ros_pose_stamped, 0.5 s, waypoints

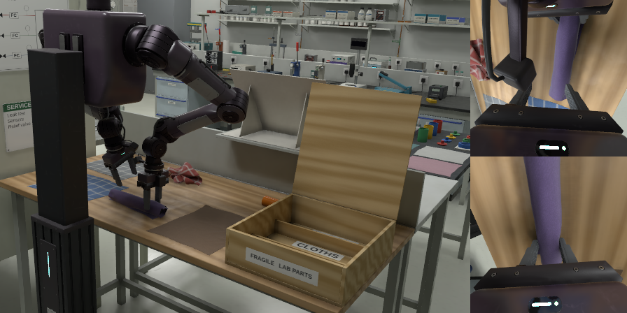R 207 -69 882, -5 0 -100, 100 0 -5, 42. L 216 69 952, 35 0 -94, -94 0 -35, 68. Base. Camera -987 -1232 1544, 79 54 -28, 58 -82 4
right_pose: {position: {x: 0.2074, y: -0.0687, z: 0.8820}, orientation: {x: -0.708, y: -0.706, z: 0.018, w: 0.019}}
right_gripper: {position: 0.0415}
left_pose: {position: {x: 0.2161, y: 0.0690, z: 0.9518}, orientation: {x: -0.694, y: 0.697, z: -0.127, w: 0.125}}
left_gripper: {position: 0.0678}
base: {forward: 0.0000, left: 0.0000, turn_left: 0.000}

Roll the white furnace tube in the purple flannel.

right_pose: {position: {x: 0.2029, y: -0.0684, z: 0.8809}, orientation: {x: -0.705, y: -0.704, z: -0.065, w: -0.062}}
right_gripper: {position: 0.0407}
left_pose: {position: {x: 0.2369, y: 0.0674, z: 0.9733}, orientation: {x: -0.699, y: 0.706, z: -0.078, w: 0.076}}
